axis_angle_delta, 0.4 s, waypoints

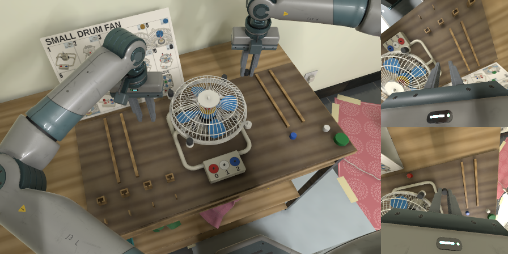R 686 -116 153, 1 0 -100, -36 -93 0, 18. L 612 243 179, -1 -1 -100, 35 94 -1, 28. Base. Camera 150 250 849, 49 -15 -86, -33 -94 -2

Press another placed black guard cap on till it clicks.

right position: -11.9 0.2 2.8; rotation: -0.01 0.02 1.00 34.1; gripper: 0.0
left position: 5.1 4.5 -2.8; rotation: 0.04 -0.05 1.00 10.9
base: 0.0 0.0 0.0
